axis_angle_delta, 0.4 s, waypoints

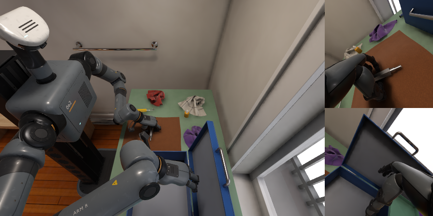R 538 -279 259, 0 0 -100, 100 0 0, 96, tips 17 -13 122, 29 106 123, 6 107 125, -18 107 121. L 406 72 0, 1 1 -100, -97 -23 -1, 19, tips 17 -21 108, 26 -69 109, 6 -44 74, -13 -40 67. Base. Camera 512 -451 825, -4 65 -76, 100 5 -2

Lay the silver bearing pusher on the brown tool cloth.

right position: 0.0 0.0 0.0
left position: -0.1 0.1 0.5; rotation: -0.80 0.59 0.02 0.5; gripper: 1.7; thumb: 0.0 -0.2 0.0; index: 0.0 -0.1 0.0; middle: 0.0 0.0 0.1; ring: 0.0 0.0 0.0
base: 0.0 0.0 0.0
